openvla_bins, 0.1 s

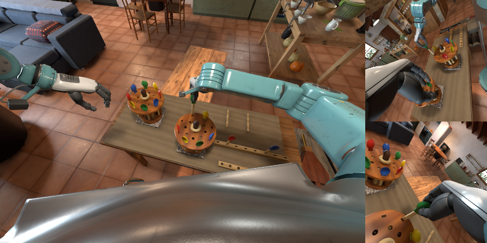R 52 -109 583, 0 52 86, -13 -85 51, 6, tips 15 38 124, 21 58 126, 4 59 125. L -296 -57 454, 0 52 85, -86 43 -26, 28, tips 15 -25 125, 22 -68 126, 4 -68 125. Base. Camera 783, 0 -52 -85

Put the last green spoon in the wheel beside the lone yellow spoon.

128 129 129 128 128 128 0 128 128 128 128 128 128 128 128 128 128 128 128 128 128 128 75 128 128 128 128 128 128 128 128 128 128 128 128
